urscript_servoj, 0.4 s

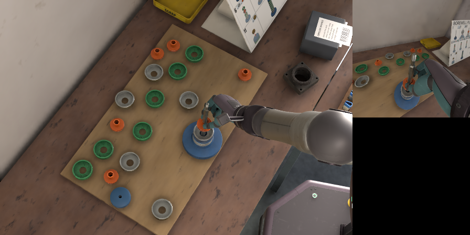R joints -23 48 -35 122 5 -23 78, 542 -101 156, 45 20 -87, 41 -91 0, 4, tips 16 33 124, 16 60 125, 7 45 62, -10 43 56, -22 42 51. Torso joints 786. Camera 515 514 1500, 7 -41 -91, -98 -20 1
servoj([-0.4027, 0.8448, -0.6121, 2.1292, 0.0820, -0.4059, 1.3641])
rq_move(243)
set_thumb([0.016, 0.033, 0.124])
set_index([0.016, 0.060, 0.125])
set_middle([0.007, 0.045, 0.062])
set_ring([-0.010, 0.043, 0.056])
set_little([-0.022, 0.042, 0.051])
set_torso([0.786])

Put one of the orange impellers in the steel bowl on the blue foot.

servoj([-0.3715, 1.0075, -0.5603, 2.0844, 0.1222, -0.5093, 1.4040])
rq_move(255)
set_thumb([0.017, 0.045, 0.120])
set_index([0.018, 0.048, 0.121])
set_little([-0.021, 0.041, 0.051])
